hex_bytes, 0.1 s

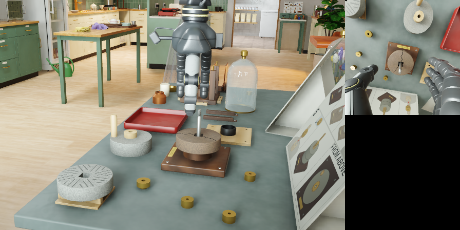R 50 227 879, -1 100 0, 8 1 100, 128, tips 0 -77 176, 30 74 178, 0 75 178, -30 74 178. Camera 1190, 1 30 96, 100 -2 0

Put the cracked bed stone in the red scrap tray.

7E47F38C780080080028F800800800800800800800800800800800800
